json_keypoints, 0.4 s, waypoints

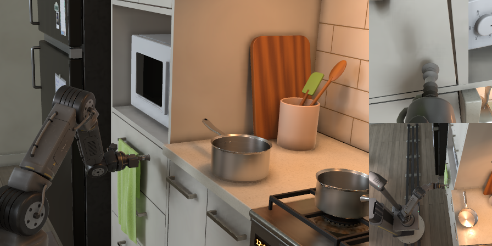R 567 338 164, 100 -1 0, 0 0 100, 0. Base. Camera -126 -1318 796, 43 86 -27, 90 -44 4
{"arm": {"points": [446.7, 339.3, 163.8, 566.7, 338.1, 153.6, 566.7, 338.1, 173.6]}, "base": [0.0, 0.0, 0.000]}

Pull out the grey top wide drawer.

{"arm": {"points": [480.8, 337.8, 160.7, 600.8, 336.8, 150.5, 600.9, 336.8, 170.5]}, "base": [0.0, 0.3, 0.000]}
